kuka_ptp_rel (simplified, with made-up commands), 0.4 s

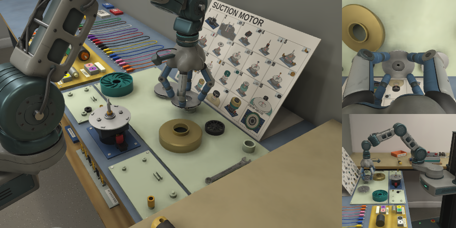R joints 53 -53 33 87 0 59 -33, 602 -129 872, 0 0 -100, 84 55 0, 69, tips 0 -44 156, 41 0 157, 0 44 156, -47 0 157. Torso joints 538. Base. Camera 22 -642 1349, 58 57 -58, 71 -71 1

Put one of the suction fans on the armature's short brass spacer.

PTP_REL {A1 5.89, A2 -10.99, A3 -17.21, A4 16.78, A5 0.05, A6 0.46, A7 5.05}
GRIP(53.8)
